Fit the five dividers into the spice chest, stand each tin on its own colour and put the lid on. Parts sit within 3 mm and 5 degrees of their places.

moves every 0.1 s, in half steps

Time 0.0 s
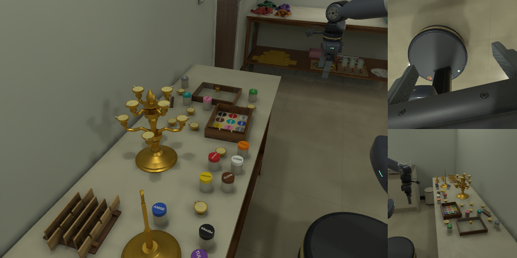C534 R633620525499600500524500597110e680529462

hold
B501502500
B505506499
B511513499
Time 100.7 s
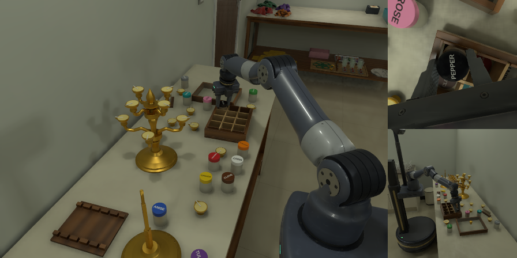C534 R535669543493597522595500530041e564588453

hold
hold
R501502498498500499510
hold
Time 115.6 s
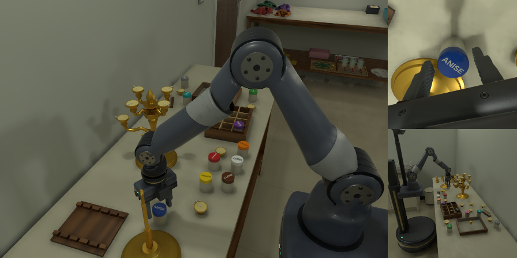C534 R476672390500600500579500561058e531549381

hold
hold
hold
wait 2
R504486501500500500491
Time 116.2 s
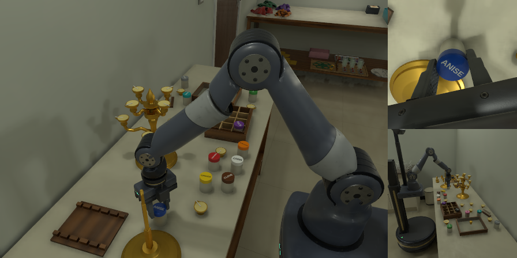C534 R476673390500600500579500561041e531550382

R504462501
R509434510
R518408525
R535408546500502500500
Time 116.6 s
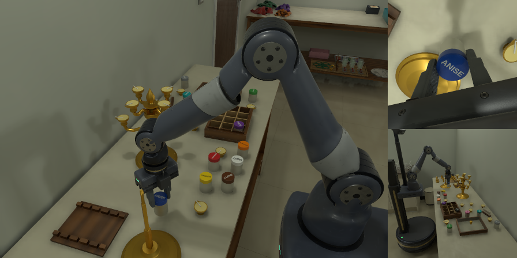C534 R477660393500600500579500561041e539544382

R555428572500504500500
R568456588500504500500
R571478596500504500500
R573494598
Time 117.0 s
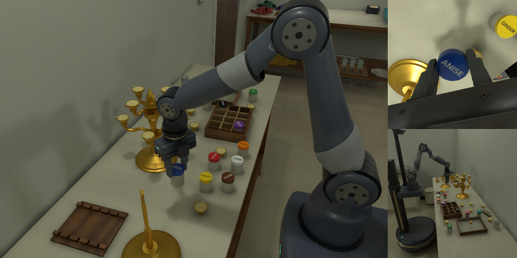C534 R491649411500600499581501558041e552537387

R575500603501504498500
R573500603
R572500605502504501500
R570500606502506501500
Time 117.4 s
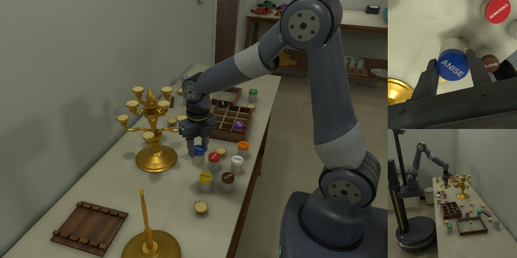C534 R507649433500600500583501556041e559535395

R567500607
R565500606501504498500
R565500606501506498500
R564498608
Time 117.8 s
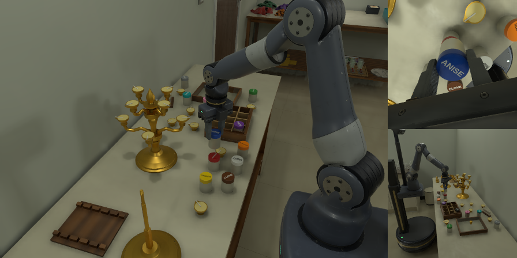C534 R521649456500600500585500553041e564537405

R563500607500504500500
R560500608502504501500
R559500610502504501500
R557498609501506498500
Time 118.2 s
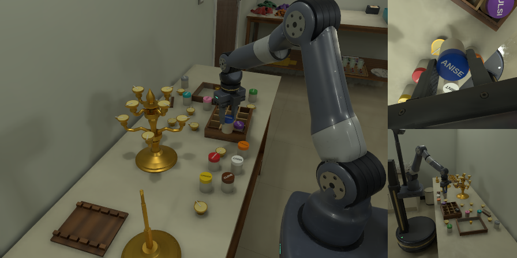C534 R533649477500600500586501551041e567543418

R557498609
R555500609502504501500
R554500608502504501500
R551500604
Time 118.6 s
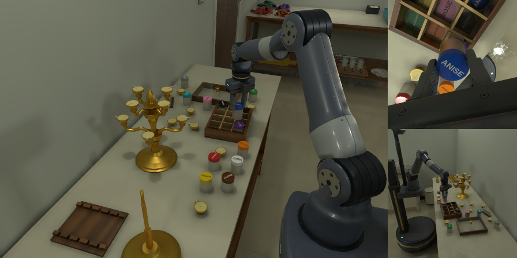C534 R547649504500600499588500547041e571553432

R545500596500502500500
R537502575
R527504552503502499500
R515502528
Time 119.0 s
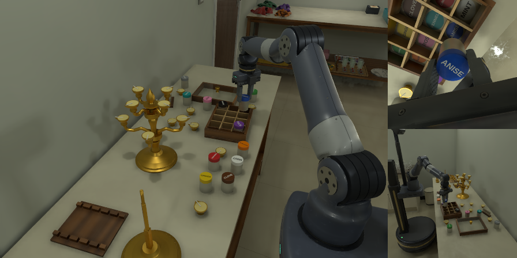C534 R555649520500600499589501546041e574564443

R506500511
hold
hold
hold
R496518499
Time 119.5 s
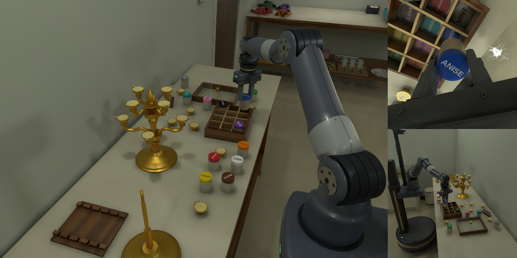C534 R556650523500600500589500546041e574565444

R494540498
R496554499
R498554499
R501554498
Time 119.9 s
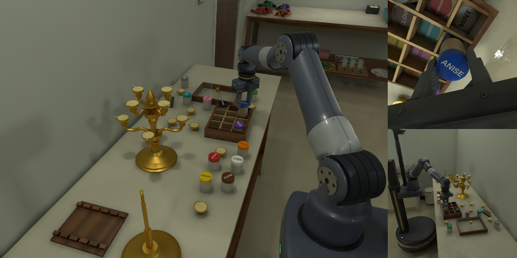C534 R555661523500600500589500546041e573569447

R501552498
R501540498
R501522498
R501510498
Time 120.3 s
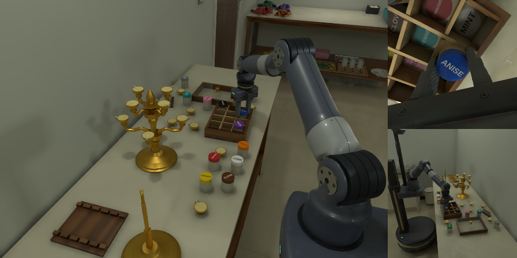C534 R555670523500600500589500546041e573573449

R501502498
hold
hold
R501500498500500500510
hold
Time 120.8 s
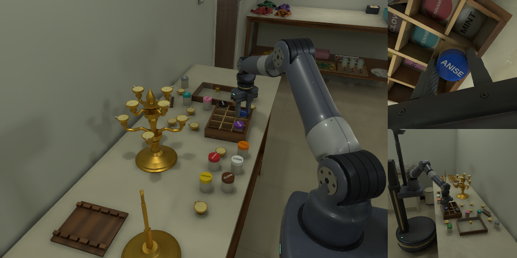C534 R555670523500600500589500546046e573573449

hold
hold
R501488498
R501472498
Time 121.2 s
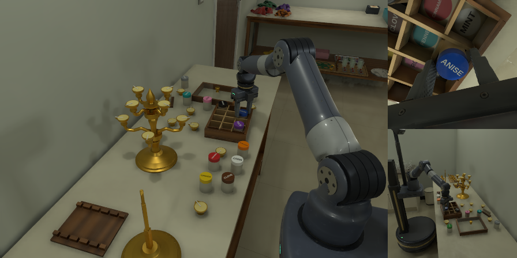C534 R555669523500600500589500546051e573573449

R501456498
R501444498
R501444498500500500507
R501458498
